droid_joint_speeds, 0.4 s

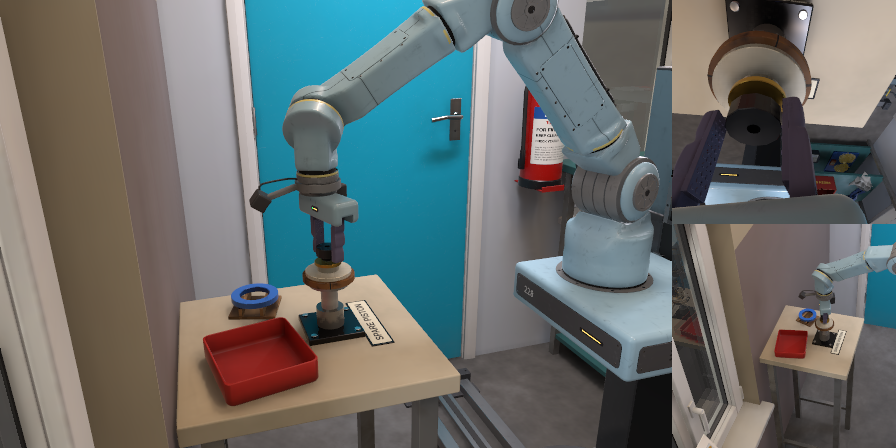R joints -15 36 -19 90 -4 65 134, 611 21 139, 1 0 -100, 33 -94 0, 43. Torso joints 512. Camera 774 805 442, -22 -92 -32, -97 25 -4

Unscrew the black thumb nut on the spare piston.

[-0.09, 0.00, -0.12, 0.03, 0.08, 0.00, 0.38, 0.63, 0.000]
